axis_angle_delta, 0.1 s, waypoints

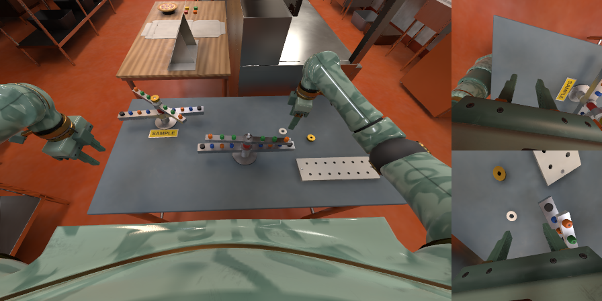R 514 -274 152, 0 0 -100, -95 30 0, 65. L 351 396 187, 0 -2 -100, 100 1 0, 39. Base. Camera 102 -2 616, 51 -1 -86, -3 -100 0

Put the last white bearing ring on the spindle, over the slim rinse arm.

right position: 4.9 -2.1 -8.0; rotation: -0.18 -0.06 0.98 2.2
left position: -0.1 -0.1 0.1; rotation: 0.94 0.33 -0.08 0.7
base: 0.0 0.1 0.0
